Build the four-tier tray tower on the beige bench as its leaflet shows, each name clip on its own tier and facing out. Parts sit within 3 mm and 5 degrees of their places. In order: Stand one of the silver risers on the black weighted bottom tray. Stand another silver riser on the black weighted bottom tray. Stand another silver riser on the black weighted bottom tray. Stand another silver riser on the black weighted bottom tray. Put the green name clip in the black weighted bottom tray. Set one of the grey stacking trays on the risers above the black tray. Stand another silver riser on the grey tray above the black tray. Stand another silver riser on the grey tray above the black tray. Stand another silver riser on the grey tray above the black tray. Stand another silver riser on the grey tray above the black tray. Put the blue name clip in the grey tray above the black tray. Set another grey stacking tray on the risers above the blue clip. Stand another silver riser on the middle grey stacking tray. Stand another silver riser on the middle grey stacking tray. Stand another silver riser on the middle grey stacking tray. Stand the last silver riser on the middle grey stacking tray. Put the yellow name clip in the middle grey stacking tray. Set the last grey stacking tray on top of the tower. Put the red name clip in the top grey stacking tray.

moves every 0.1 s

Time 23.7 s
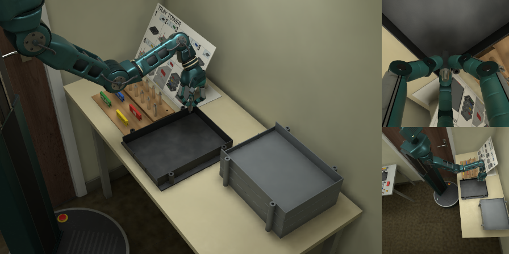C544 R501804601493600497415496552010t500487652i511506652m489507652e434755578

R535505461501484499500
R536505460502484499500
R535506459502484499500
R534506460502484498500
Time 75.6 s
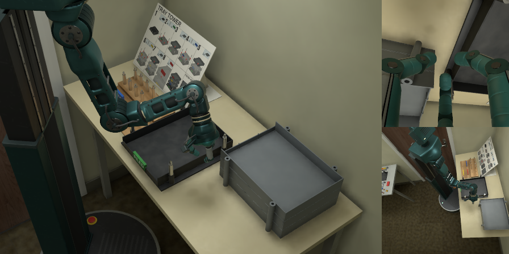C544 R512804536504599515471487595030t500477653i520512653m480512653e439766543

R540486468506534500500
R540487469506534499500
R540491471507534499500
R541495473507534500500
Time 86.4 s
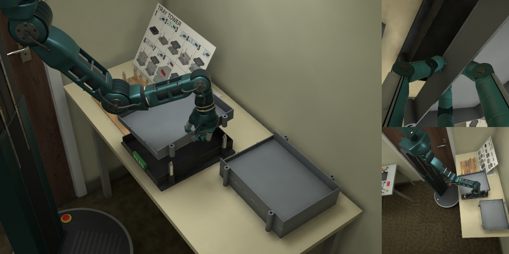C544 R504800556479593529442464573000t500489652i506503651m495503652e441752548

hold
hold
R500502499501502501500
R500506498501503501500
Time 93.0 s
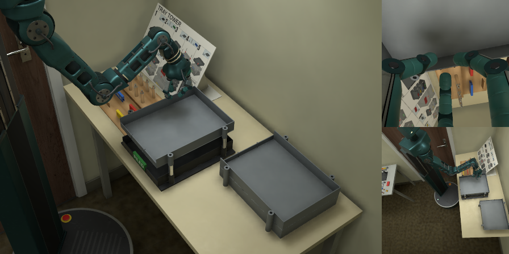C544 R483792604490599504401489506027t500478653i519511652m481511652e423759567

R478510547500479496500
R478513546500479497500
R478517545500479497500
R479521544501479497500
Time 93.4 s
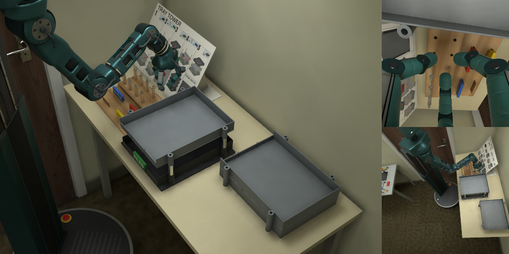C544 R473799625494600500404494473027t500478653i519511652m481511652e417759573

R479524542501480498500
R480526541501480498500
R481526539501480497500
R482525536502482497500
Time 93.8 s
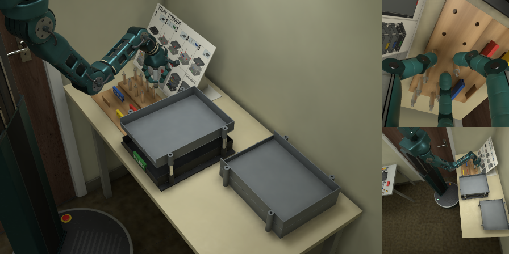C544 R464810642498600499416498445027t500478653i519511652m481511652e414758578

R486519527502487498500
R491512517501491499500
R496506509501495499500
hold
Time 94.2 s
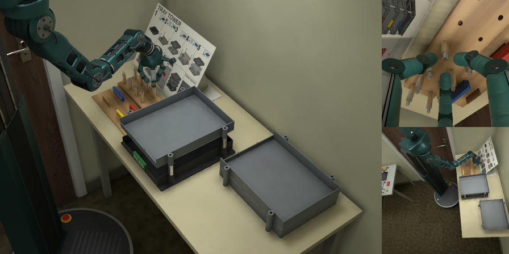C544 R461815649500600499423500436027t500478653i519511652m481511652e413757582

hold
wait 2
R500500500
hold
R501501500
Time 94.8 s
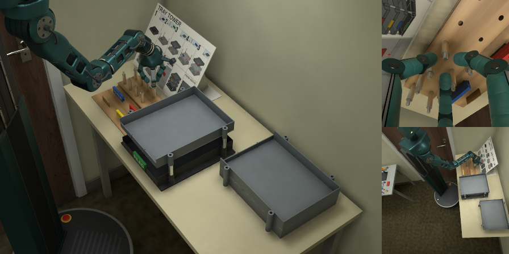C544 R461815649500600500423500436027t500478653i519511652m481511652e412757582

hold
hold
hold
R500506500
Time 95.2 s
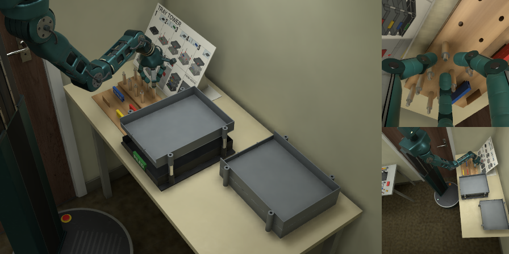C544 R461816649500600500423500436027t500478653i519511652m481511652e413757582

R501513500
R501517500
R501519500
R500518499
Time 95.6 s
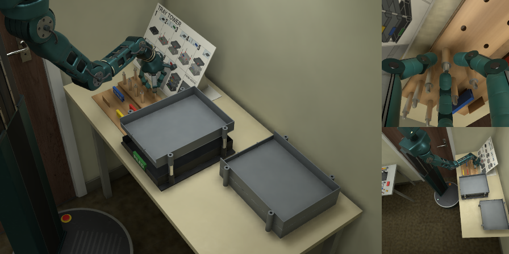C544 R461823649500600500423500436027t500478653i519511652m481511652e413756582

R500514499
R500508499
R500502500
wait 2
Rt500505500i496498500m504498500
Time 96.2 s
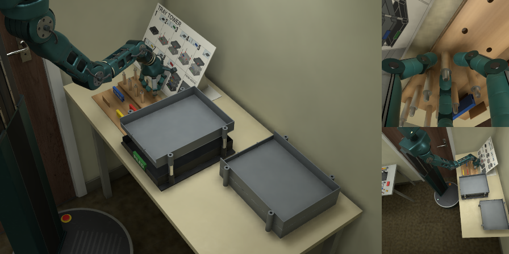C544 R461826649500600500423500436027t500478653i519511652m481511652e413756583

hold
Rt500505500i496497500m504498500
Rt500505500i496497500m504497500
Rt500505500i496497500m504497500
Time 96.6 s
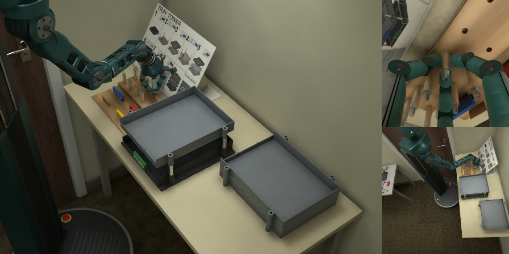C544 R461826649500600500423500436015t500485653i514508653m486508653e413756583

Rt500505500i495497500m504497500
Rt500501500i499499500m501499500
Rt500505497i493496496m507496496
Rt500510494i487493492m513492492
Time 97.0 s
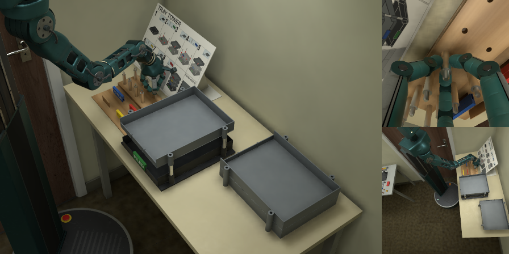C544 R461826649500600500423500436011t500487653i512507653m488507653e413756583

Rt500513492i483490489m517490489
Ri484491490
Rt500512494
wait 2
R500490500
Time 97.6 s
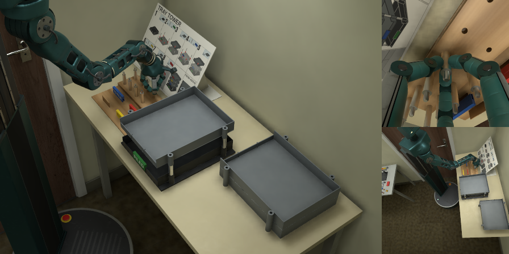C544 R461826649500600500423500436009t500488652i512507652m488507652e413756583

R500479500
R500467500
R501458499500501501500
R506454494500503502500
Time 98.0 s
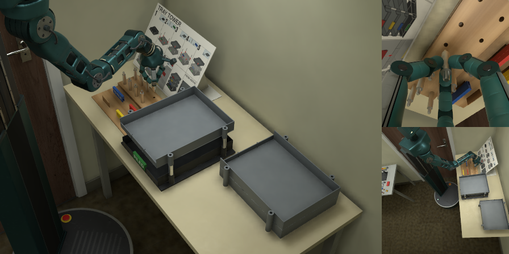C544 R461813649500600500423500436009t500488652i512507652m488507652e413757582

R512455488500506502500
R520462479499510503500
R527470471498512503500
R531474467498512503500
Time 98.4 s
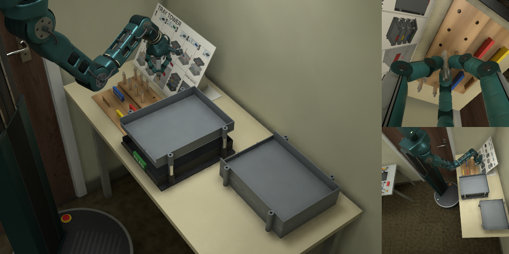C544 R469796640496600500415497447009t500488652i512507652m488507652e418756581

R532477466499511502500
R533480465499511501500
R532483463498511501500
R533486463498511501500
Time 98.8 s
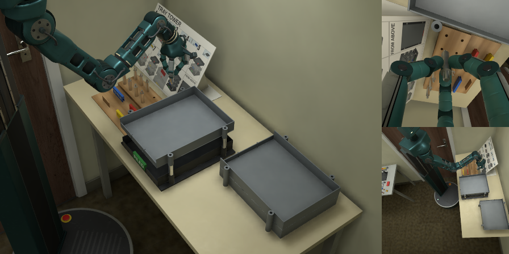C544 R483787625494600500407494463009t500488652i512507652m488507652e426754577

R534489462499510500500
R533493461499510499500
R533495461498510499500
R533497461498510499500
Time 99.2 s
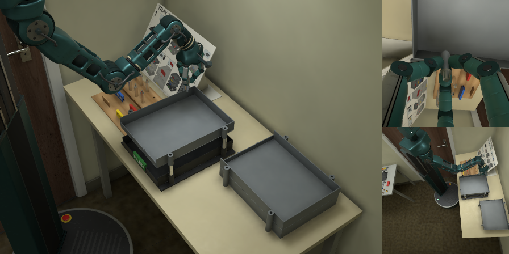C544 R498783608494600499403494478009t500488652i512507652m488507652e434751572

R533499460499510499500
R532500460500509498500
R531502460500509498500
R532503460499510498500
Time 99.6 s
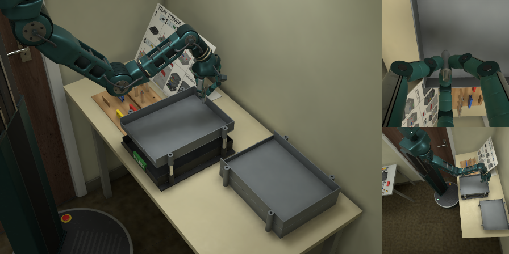C544 R513784590495600499400495492009t500488652i512507652m488507652e441749566

R531504460500509497500
R529505461500508497500
R526506464500508498500
R520505473500506498500
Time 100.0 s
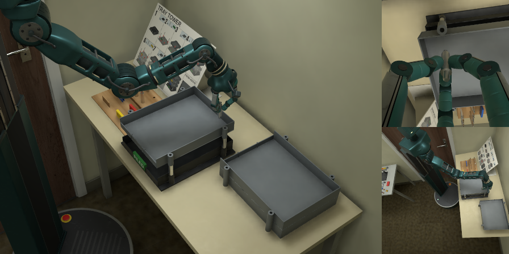C544 R526786573498600500400498506009t500488652i512507652m488507652e448745559

R513504482500504498500
R506502491
hold
R500500500500500499500
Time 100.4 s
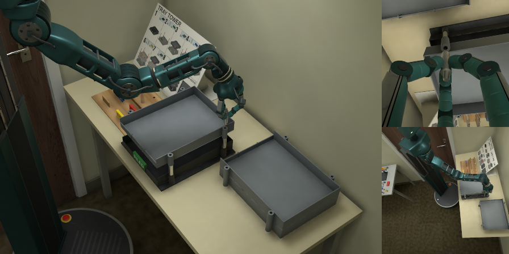C544 R530787568499600500400499509009t500488652i512507652m488507652e449744557

hold
hold
R500501500500501500500
R500503501500502500500
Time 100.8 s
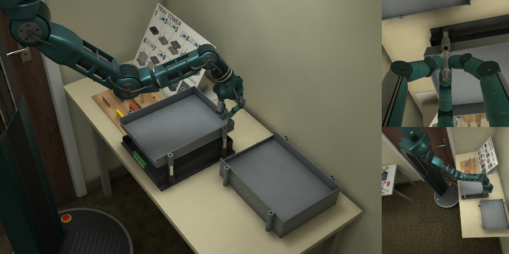C544 R530787568500600500400500510009t500488652i512507652m488507652e449744557

R500504501500502501500
R500504501500502501500
R500504501500502500500
R500504500500502500500
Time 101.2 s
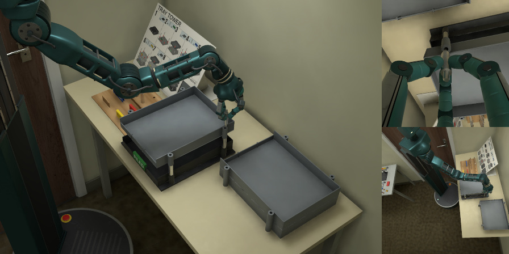C544 R530789569499600500401499513009t500488652i512507652m488507652e449744557

R500504500
R500504500500501500500
R500503500
R500503500
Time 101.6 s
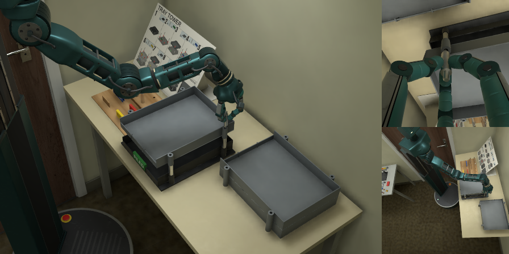C544 R530791569499600500401499515009t500488652i512507652m488507652e449744557

R500502500
R499502500
R500504500
R500505500
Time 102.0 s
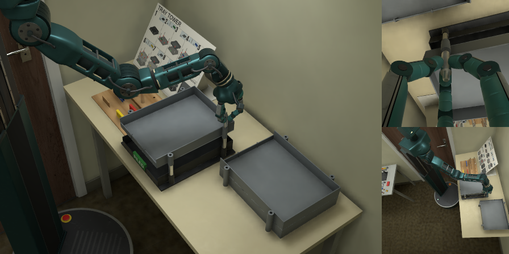C544 R530792569499600500401499515009t500488652i512507652m488507652e449744557

R500504500
R500504500
R500504500
R500504500
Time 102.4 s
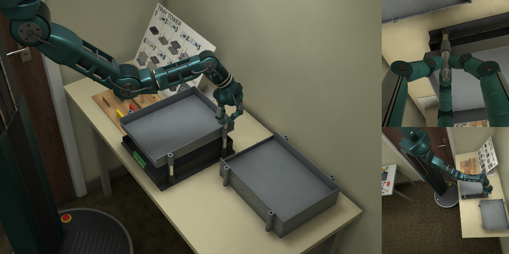C544 R530794569499600500401499515009t500488652i512507652m488507652e449744557

R500503500
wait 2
Rt500506498i492495496m508495496
Rt500500501i499500500m501500500
Rt500499500i501500500m499500500
Rt500498499i501501499m499501499
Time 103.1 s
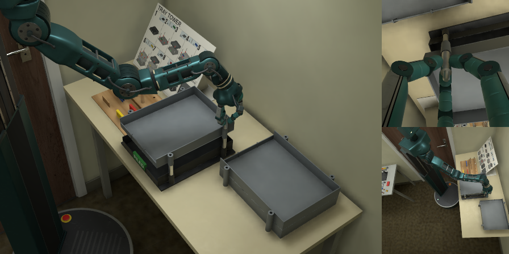C544 R530794569499600500401499515012t500487653i513507653m487507653e449744557

Rt500498499i501501499m498501499
Rt500497500i502501500m498501500
Rt500495500i505503500m495503500
Rt500495500m497502500
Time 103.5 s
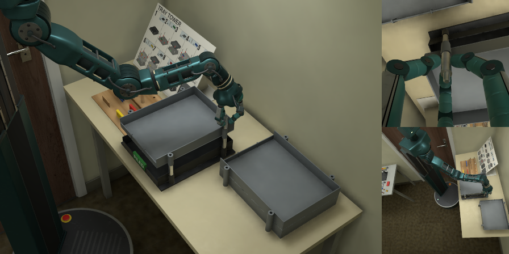C544 R530795569499600500401499515019t500483652i515509652m485509652e449744557

Ri503502500m498501500
hold
Rm499500501
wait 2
R500490500t500498500i501501500m499501500
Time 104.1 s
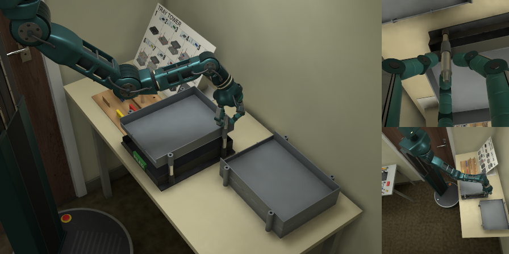C544 R530795568499600500401499515025t500480652i518511652m482510653e449744557

R499479502
R494471509499502499500
R486470518497504499500
R476480528497505499500
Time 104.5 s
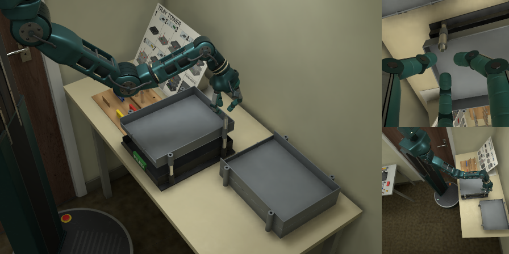C544 R526782574501600498402501519028t500478652i519511652m481511653e448744560

R468492537497506500500
R464502539498507501500
R464507539499506501500
R463510537499506502500
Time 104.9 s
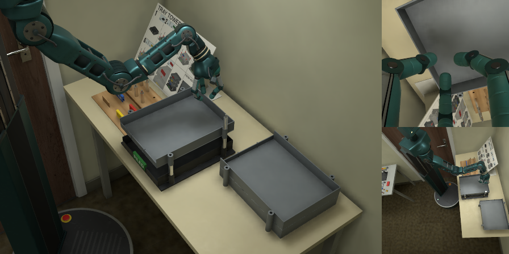C544 R510784591500600495404502528028t500478652i519511652m481511653e439749569

R463511536499506502500
R463512536499505501500
R462514536500505501500
R463514535500505501500
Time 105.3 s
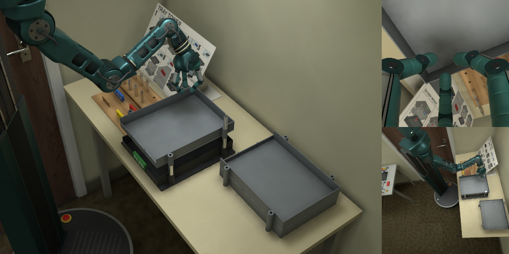C544 R493789607499600495407501536028t500478652i519511652m481511653e430752576

R463515534500505501500
R463517534500505500500
R462518533501504500500
R462520532501504500500
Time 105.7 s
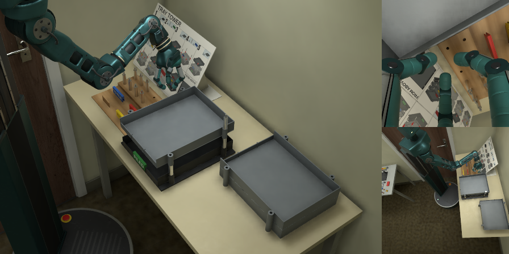C544 R476797621499600495409501542028t500478652i519511652m481511653e421754581

R463522530501505500500
R463524529502505500500
R463525528502505500500
R465526526502505500500
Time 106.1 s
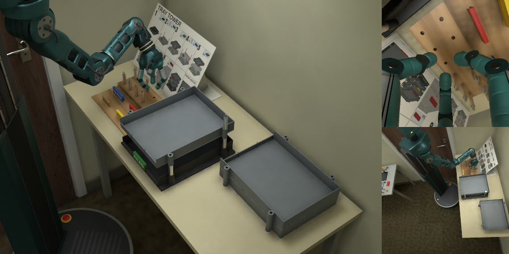C544 R460808634499600497413501549028t500478652i519511652m481511653e414754586

R468524523503505500500
R474519518503504500500
R483513512
R492506505501501500500
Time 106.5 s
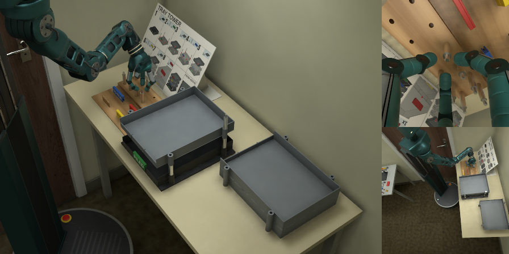C544 R450815641500600500415500553028t500478652i519511652m481511653e409753590

R498502501
hold
hold
R500506500
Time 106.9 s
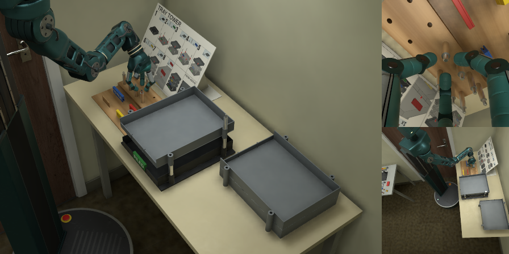C544 R450816641500600500416500554028t500478652i519511652m481511653e409753590

R500513500
R500517499
R500519500
R500518500
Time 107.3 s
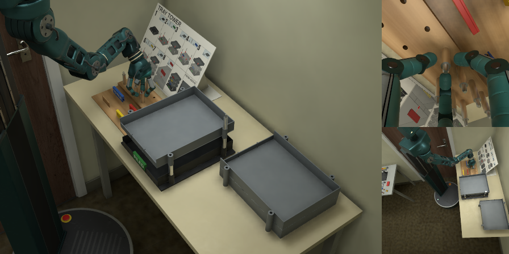C544 R450824641500600500416500554028t500478652i519511652m481511653e410753591

R500514500
R500507500
hold
hold
Rt500502500i498499500m503498500
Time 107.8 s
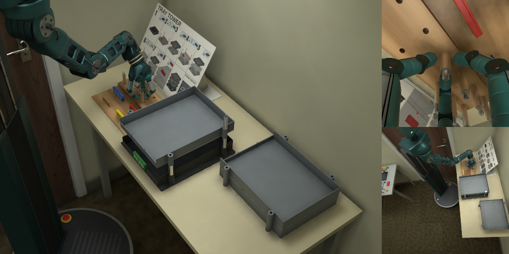C544 R450826641500600500416500554028t500478652i519511652m481511653e410752592

Rt500504500i497498500m505497500
hold
Rt500504501i496498501m505497500
Rt500504501m505497500
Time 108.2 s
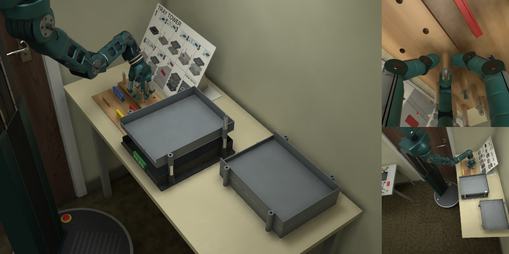C544 R450826641500600500416500554018t500483653i516509653m487508653e410752592

Rt500505500i496498500m505497500
Rt500506500i495497500m505497500
Rt500504500i497498500m501499500
Rt500505497i493496496m507496496
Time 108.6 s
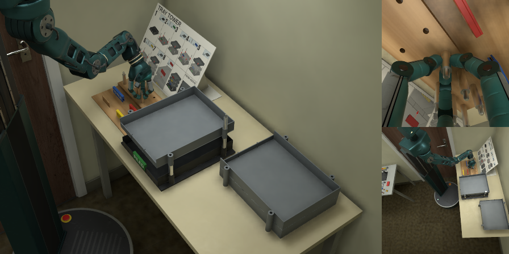C544 R450826641500600500416500554012t500486654i514508654m489506654e410752592

Rt500509494i487493492m514492491
Rt500513492i483490489m518490488
hold
hold
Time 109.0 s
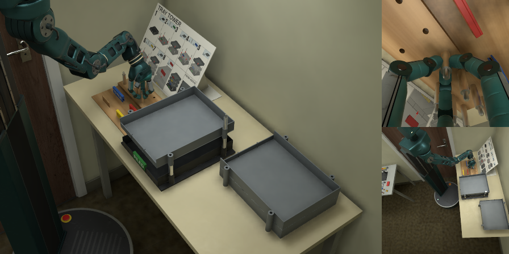C544 R450826641500600500416500554009t500487652i513507652m490506652e410752592

R500490500m516491490
R500479499
R501470496501499500500
R503463491501498500500
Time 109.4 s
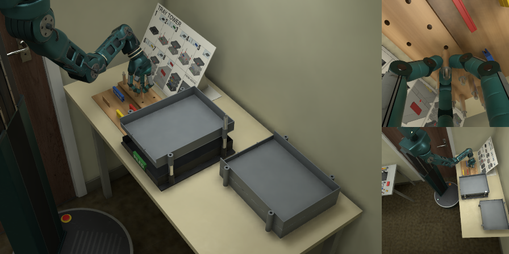C544 R450816640500600501415499553009t500487652i513507652m490506652e409754589

R507461480502497501500
R510462471503496502500
R512465464503497501500
R513469460503497501500
